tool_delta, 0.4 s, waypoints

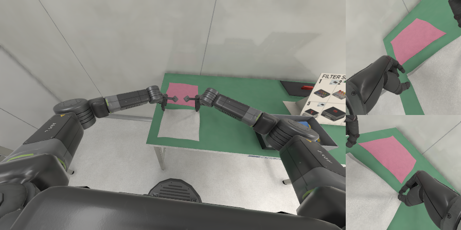R 155 568 493, 0 100 0, 0 0 100, 0, tips 15 34 125, 18 46 124, 6 45 63, -10 43 56, -22 42 51. L -55 574 511, 0 100 -1, -20 -1 -98, 18, tips 15 -24 125, 16 -71 125, 6 -44 75, -10 -41 66, -22 -39 59. Base. Head 6 52. Camera 629, 0 79 61, 100 0 0

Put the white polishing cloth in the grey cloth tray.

R500500500t502523492i503481490m500499500r500500500l500500500 L506496541501500500508t500506500i500495500m500500500r500500500l500500501 B500500500 E501500
